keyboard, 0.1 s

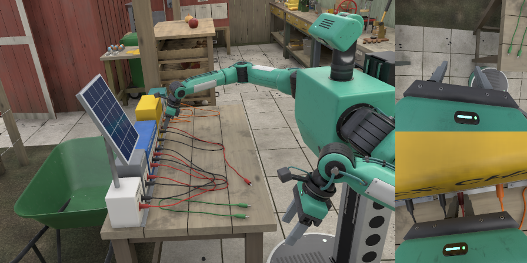R -220 702 1538, -41 91 1, 1 0 100, 13. L 179 576 615, -42 91 5, 13 0 99, 66. Base. Camera 1610, -3 44 90, 100 8 0

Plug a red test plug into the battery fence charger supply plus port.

R> a1 x13
